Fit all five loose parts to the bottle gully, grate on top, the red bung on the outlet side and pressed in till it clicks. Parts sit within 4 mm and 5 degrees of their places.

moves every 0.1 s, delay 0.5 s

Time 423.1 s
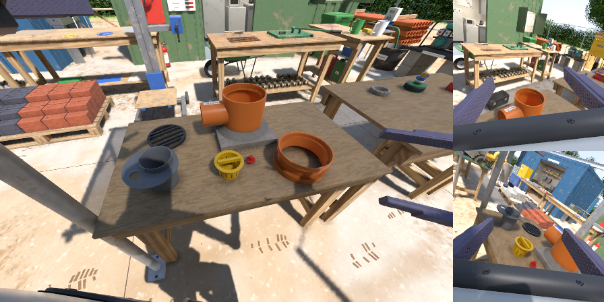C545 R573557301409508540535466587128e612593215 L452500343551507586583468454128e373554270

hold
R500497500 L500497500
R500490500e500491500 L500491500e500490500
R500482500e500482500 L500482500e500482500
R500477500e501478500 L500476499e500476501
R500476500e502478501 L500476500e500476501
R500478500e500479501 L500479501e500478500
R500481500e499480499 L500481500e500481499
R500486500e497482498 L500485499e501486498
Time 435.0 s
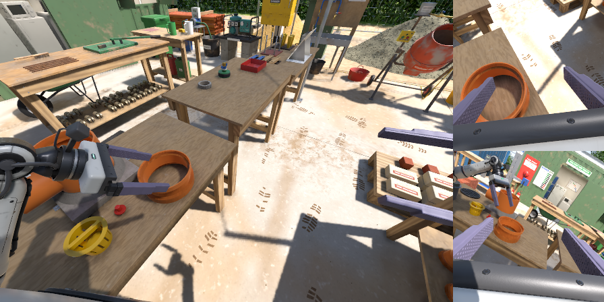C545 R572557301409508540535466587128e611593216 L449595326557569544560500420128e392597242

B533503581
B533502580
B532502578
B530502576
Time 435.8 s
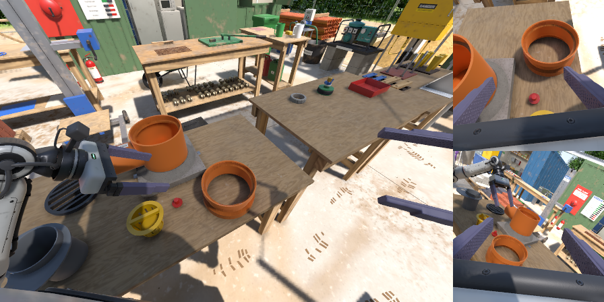C545 R572557301408508539535466587128e611593216 L449595326557569543560500420128e392597242

B523501555
B520501550
B518501545
R500500499 B515501539
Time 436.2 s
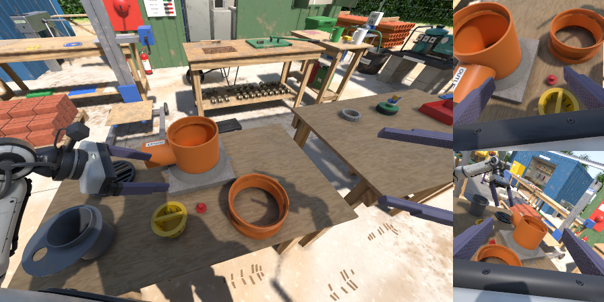C545 R572557301408508539535466587128e612593220 L449595326557569543560500420128e392597241

B513500532
L501500500 B510500525
B508500518
B505500512
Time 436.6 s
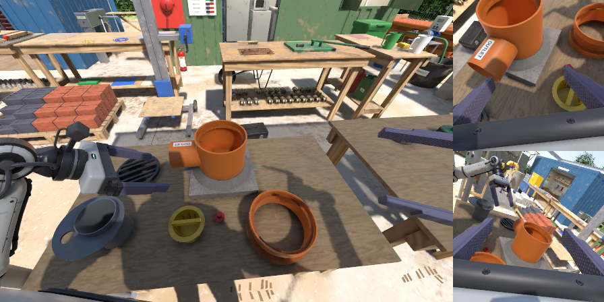C545 R573557301408508539535466587128e612593219 L449595326557569543560500420128e392597241

R501499499
hold
hold
hold
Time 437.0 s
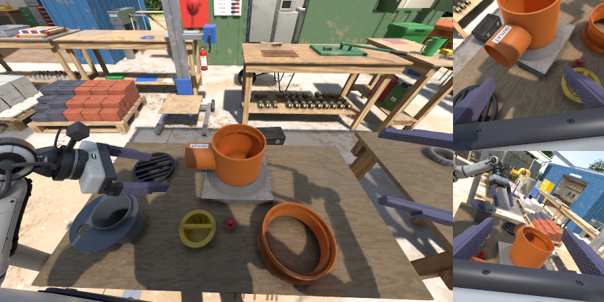C545 R573557301408508539535466587128e611593216 L450595326557569543560500420128e393597242

hold
R495503500499500499460 L496500497
R489506501498500497460 L489501494499501501500
R479511502496501494460 L480502489498502502500
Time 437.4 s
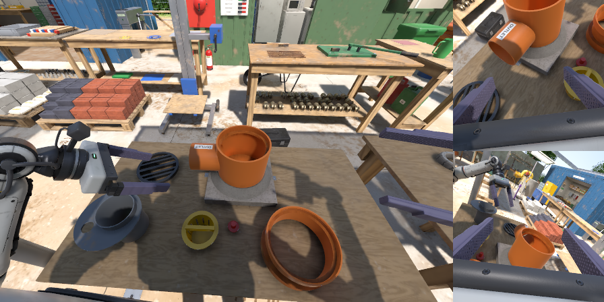C545 R573557301408508540535466587128e612593216 L450595326557569543560500420128e393597242

R471518503494501492500 L471503485498502504500
R463525504492501490460 L461505480497502505500
R458530504491502488460 L455508476496503505500e487488474
R456533504490502487460 L456512476496503505500e486486471
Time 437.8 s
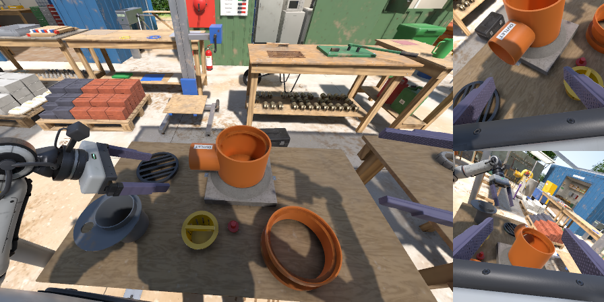C545 R570558301409510539534466588128e612593215 L447596325557570543560500420128e392597241

R457534504490502487479 L461516479496503505500e487485471
R459536504490502486500 L471519484497502504500e491486475
R460538504490502486500 L480519490498501503500e496492481
R461539504490502487500e494503533 L489515495
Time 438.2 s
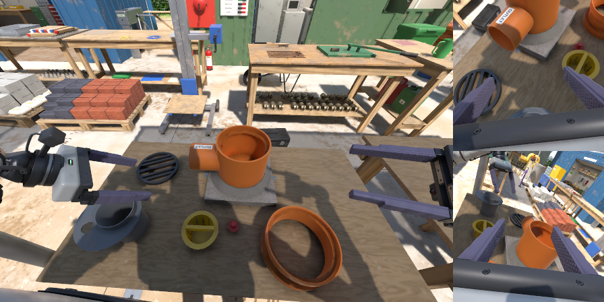C545 R557567303411525539531471590069e613591214 L434597318555574539557501418128e387593232

R462539503490502487500e485509537 L496510498
R463541503490502487500e478511539 L499505499
R465542503490502486500e473513538
R467544502490502486500
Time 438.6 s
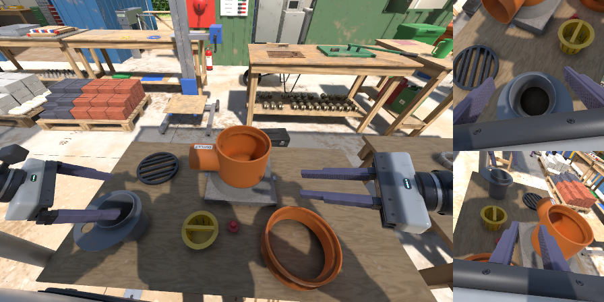C545 R536584304421551535528480594038e616588223 L418605309551579533554500416128e384588221

R470545502490502487500
R474546501491502488500
R478545501492502488500
R484539500494501491500 L500500500
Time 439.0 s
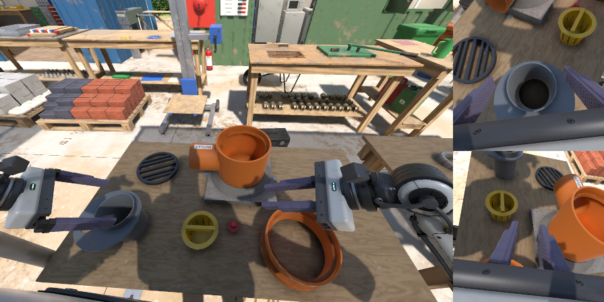C545 R521600306432568528528488595038e607593239 L417608308551580533554500416128e384588219

R490531500496501494500
R495521500497501497500
R498512500
hold
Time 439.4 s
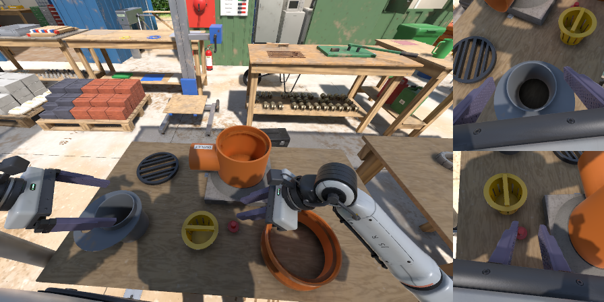C545 R507623306450585518529497596038e593597250 L417608308551580533554500416128e384588219

R500502499
hold
hold
L500508500
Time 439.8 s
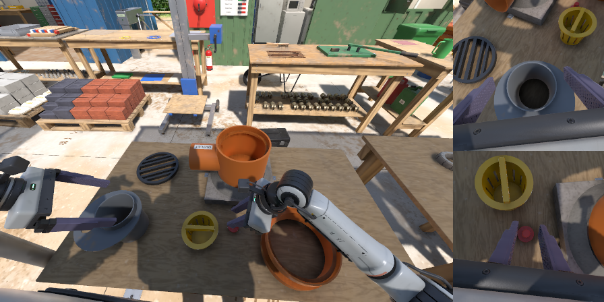C545 R504632307455588514530500595038e589599252 L417608308551580533554500416128e384588219

L501516499
L501522499499501500500
L500526499
L500522500
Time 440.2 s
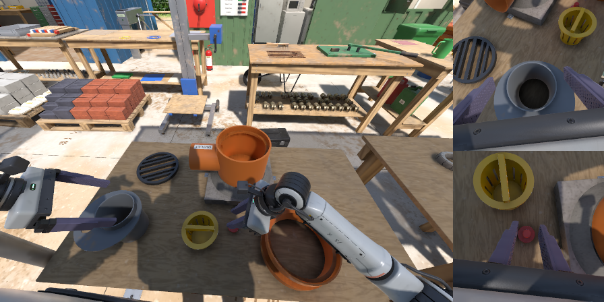C545 R504634306455588514530500595038e589599251 L417608308551580533554500416128e385588219

L500514500
L500506500
hold
hold
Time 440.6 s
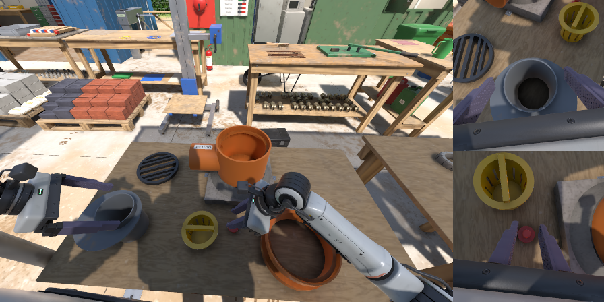C545 R504633306455588514530500595038e589599251 L417616308551580532553499415128e387590217

L500500500500500500462
hold
hold
hold
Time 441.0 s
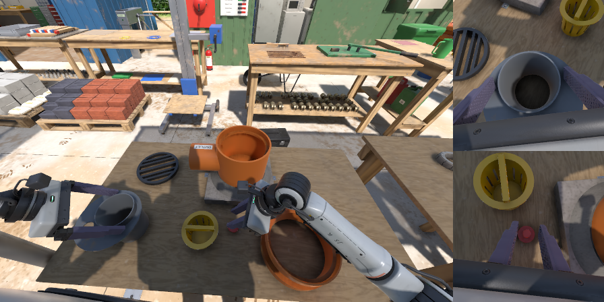C545 R504633306455588514530500595038e589599251 L417621308551580532553499415128e388591216

hold
hold
L500497500
L500491500
L500482500
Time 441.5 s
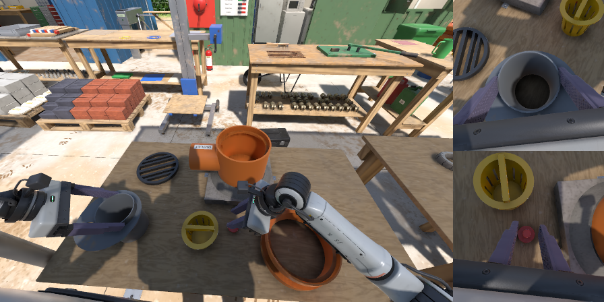C545 R504633306455588514530500595038e589599251 L417621308551580531553499415108e388591216

L500474500
L500473500
L500479500
L500487500
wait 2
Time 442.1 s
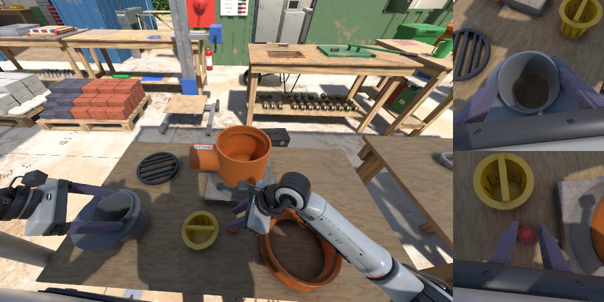C545 R504633306455588514530500595038e589599251 L417616308551580531553499415108e386589217

hold
R500507500 L500496505
R500515500e498505494 L501491512500501500500
R500522500e498506491 L505483523500503500500
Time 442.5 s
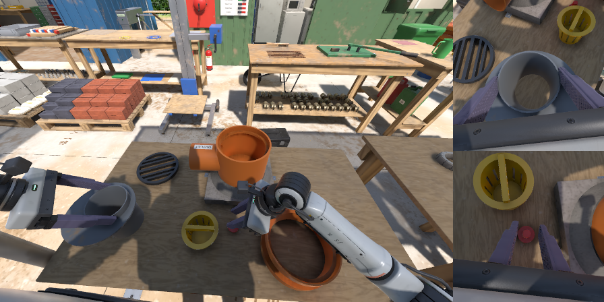C545 R504633306455588514530500595038e589599251 L417608308551580531553499415108e384587219

R500525500e498505491 L509477532501505500500
R501521500 L514472537501506501500
R501513500500500500462 L520469538501506500500e483471549
R501506500 L523469535501505500500e488469547
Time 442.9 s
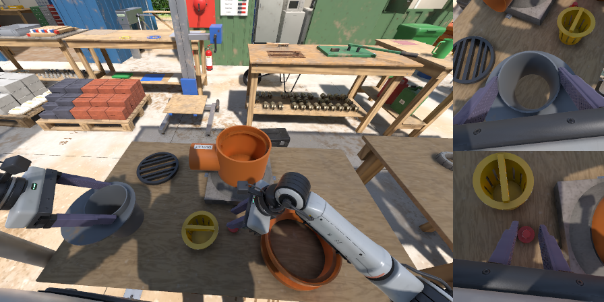C545 R504636306455588514530500595038e589600250 L417607310551580531553499415108e382586222

L525470532501505500500e490465543
L525472528501505500500e493465538
L524475525501504499500e501476535
L524477524501504499500
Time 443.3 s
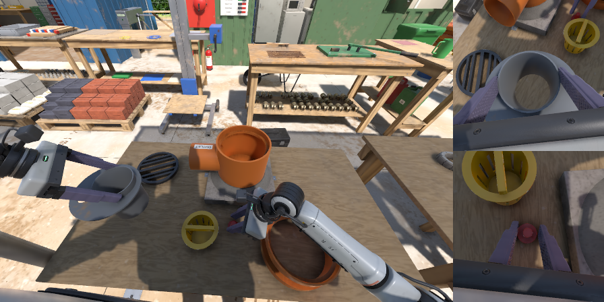C545 R504645306455588514530500595038e588601247 L422597324553580527546499411108e373575243

L530474525501505499500
L536471527501506499500
L539470527501506500500
R500499500 L541470526501506500500
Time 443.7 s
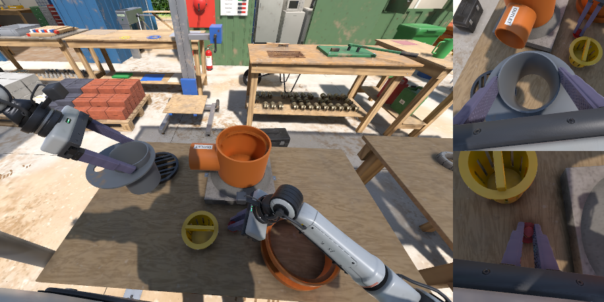C545 R504646306455588514530500595016e588601247 L434584338555581522538499408108e371561260

R500494500 L542471525501506499500
R500488500 L542472523501506499500
R500479500 L544474521501506500500e535477531
R500474499 L545475520501506500500e535473527
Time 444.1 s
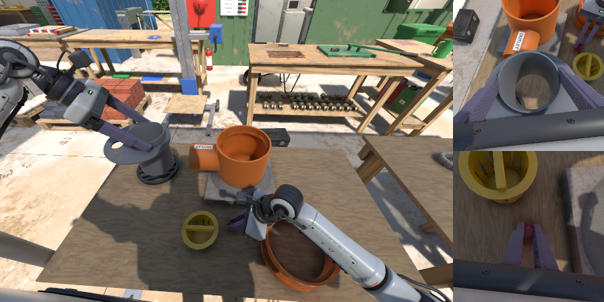C545 R504646306455588514530500595016e588601247 L449573350557581517530499405108e384561282

R500477500 L546477518501506499500
R499484500 L548479516501506499500
R499493499 L550483514501506499500
R500498500 L552486510501506499500
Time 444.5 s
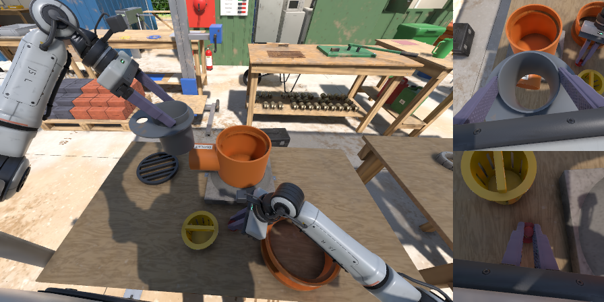C545 R504642306455588514530500595016e589600248 L465563359558580512521499402108e401553300

L553492505501505500500
L552499500501505500500
L549508494501506499500
L544516488500506499500
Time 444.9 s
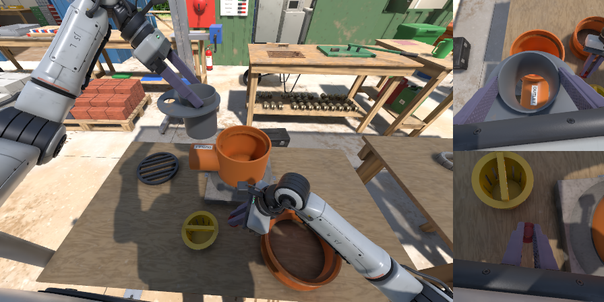C545 R504633306455588514530500595016e588599251 L489553367559580505510499401108e420542309

L534523485500505499500
L523523485500504499500
L511518490
L504511496500501500500
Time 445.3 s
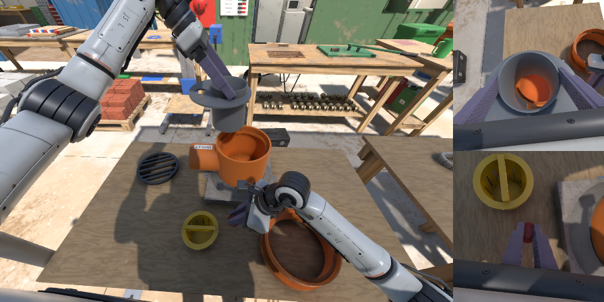C545 R504633306455588514530500595016e588599251 L509552368559580501502500400108e436536312

L500504498
L500500499
hold
hold
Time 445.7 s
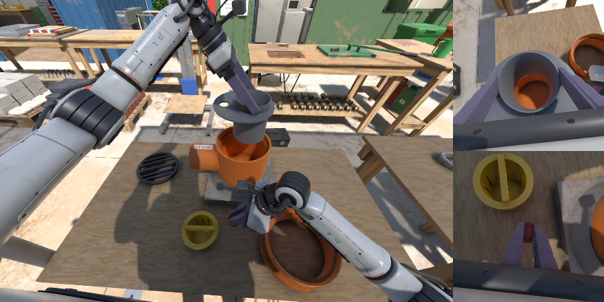C545 R504633306455588514530500595016e588599251 L523562362560580497495500400108e440543312

L500503500
L500509500
L499517500
L499524499500499500500e497518498
L500530499e497522496
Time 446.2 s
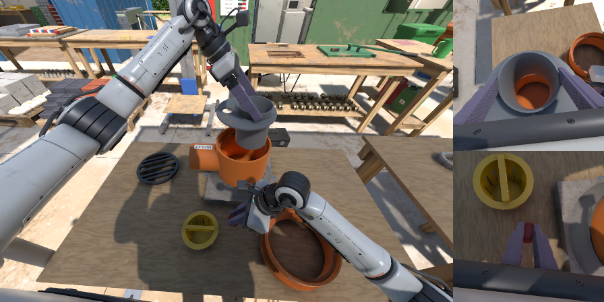C545 R504633306455588514530500595016e588599251 L523564361560580497495500400108e440544312

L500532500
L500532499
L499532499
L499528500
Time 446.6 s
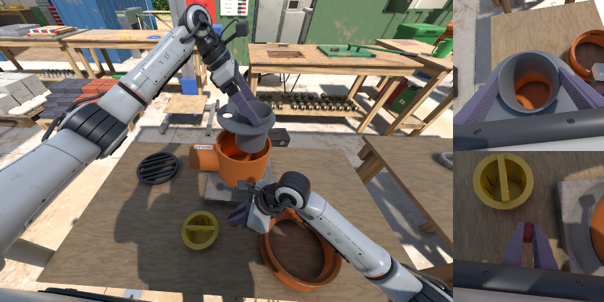C545 R504633306455588514530500595016e588599251 L523572361560580497495500400108e439549311

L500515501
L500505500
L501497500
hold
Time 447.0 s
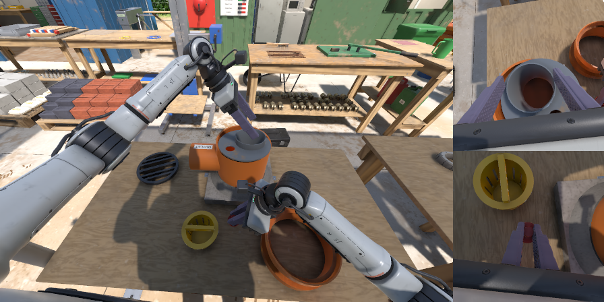C545 R504633306455588514530500595016e588599251 L523585361560580497496500400090e437557309

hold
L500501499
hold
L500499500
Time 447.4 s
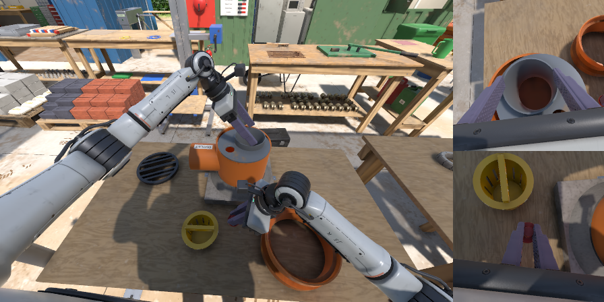C545 R504633306455588514530500595016e588599251 L523589361560580497496500400090e437559309

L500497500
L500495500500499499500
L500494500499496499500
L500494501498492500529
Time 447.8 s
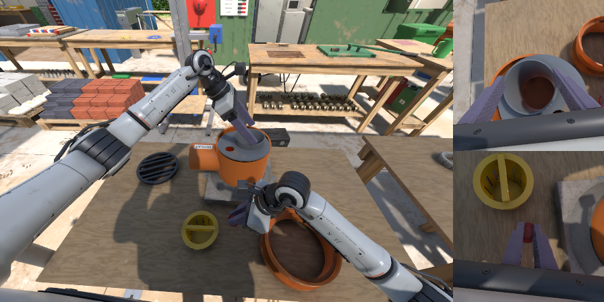C545 R504633306455588514530500595016e588599251 L523589361560580497496500400090e437559309

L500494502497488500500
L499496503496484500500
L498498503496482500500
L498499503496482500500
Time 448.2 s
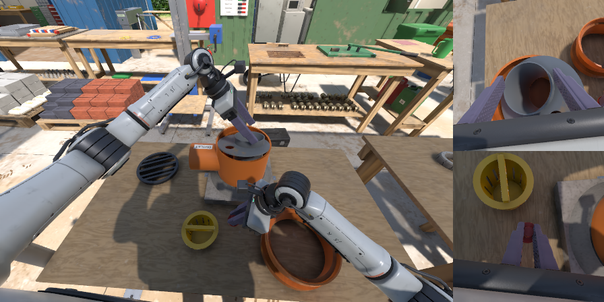C545 R504633306455588514530500595016e588599251 L523586361561580499500499400090e436559309

L498499503496482500500
L498500503496483500500
L499500503496485499500
L499500502497488499500
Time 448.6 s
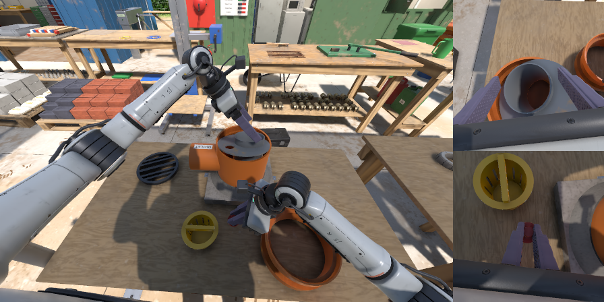C545 R504633306455588514530500595016e589599251 L523585363560580509525493403119e433560308

L499500501498492500500
L500501501499495500500
hold
hold
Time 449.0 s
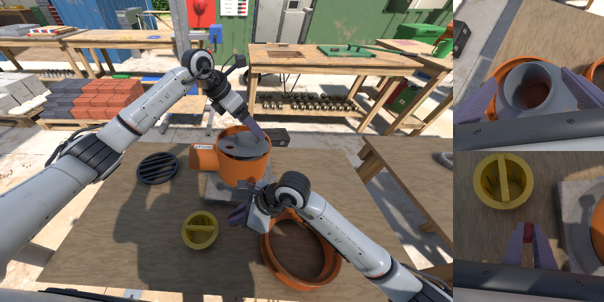C545 R504633306455588514530500595016e588599251 L522585364556580519547487413119e431561307

hold
L500501500498500500500
L500503500495500500500
L500507501493500499500
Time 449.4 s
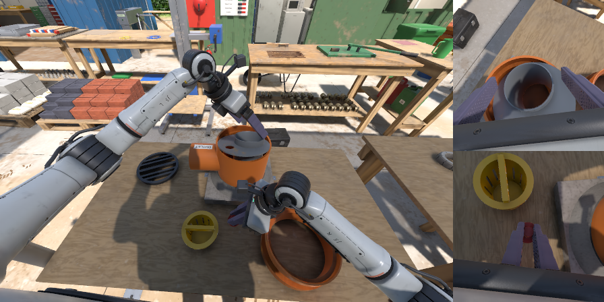C545 R504633306455588514530500595016e588599251 L522585364555581522553486416119e431562307

L500510502492500498500
L499514501493500498500
L499517499495500499500
L500517498
L500514497
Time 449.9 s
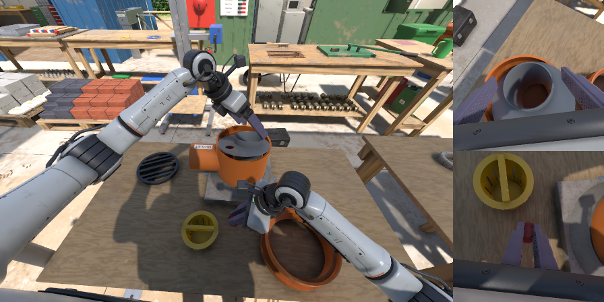C545 R504633306455588514530500595016e588599251 L522586364555581518553482417119e433561308

L500509498
L500506498
L500503499
hold
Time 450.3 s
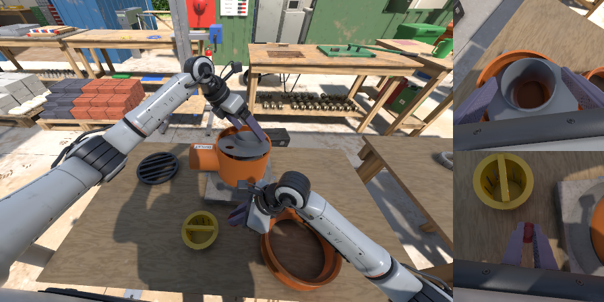C545 R504633306455588514530500595016e588599251 L522593364557582510552473419119e434564307

hold
L499500501500499500471
hold
L500500500500500500500
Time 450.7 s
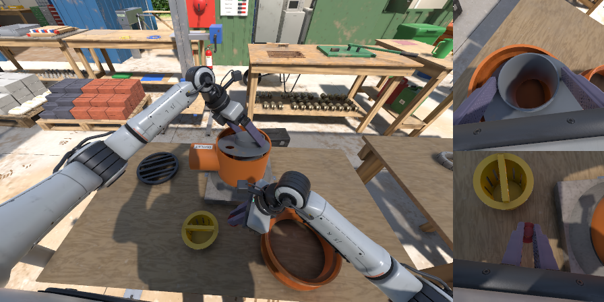C545 R504633306455588514530500595016e588599251 L522596363557582510552473419119e433565306

hold
hold
hold
L500498500501502500500
